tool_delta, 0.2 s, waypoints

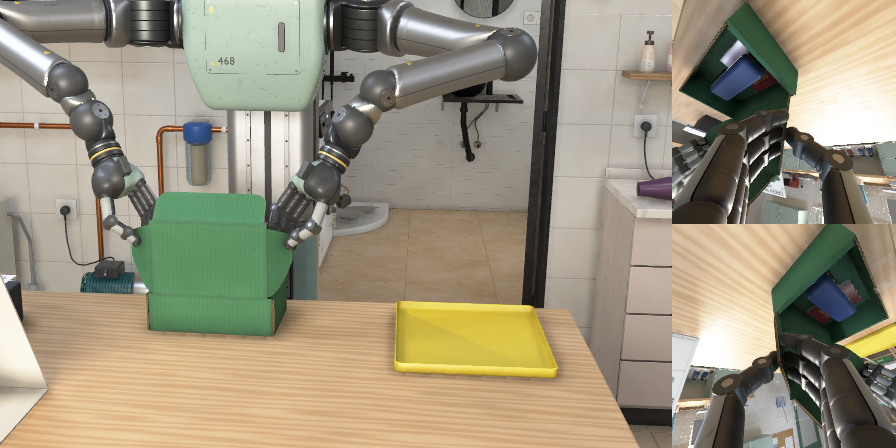R -342 425 1541, 42 82 -39, 76 -9 64, 0, tips 0 -10 144, 23 4 145, 0 6 146, -23 9 146. L -80 424 1527, -48 81 -33, 67 10 -73, 0, tips 0 9 144, 23 -4 144, 0 -7 147, -23 -7 147. Base. Camera 595, 0 25 97, 100 -1 0

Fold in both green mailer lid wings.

R501511503506494517500t500511495i500498499m500494498r500494498 L501491502494494483500t500488494i500501499m500507497r500509496 B500500500
